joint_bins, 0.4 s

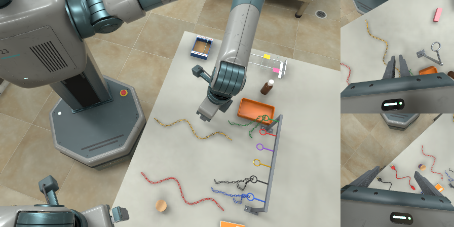R joints 104 4 -87 72 -78 98 -111, 640 63 177, 0 0 -100, 0 100 0, 128. L joints -24 109 18 122 106 -77 70, 422 462 60, -8 -4 -100, -56 83 1, 15. Torso joints 506. Camera 678 240 797, -38 13 -92, 35 94 -1

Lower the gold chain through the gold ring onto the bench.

127 128 128 129 128 127 128 255 102 155 149 160 141 156 168 29 130
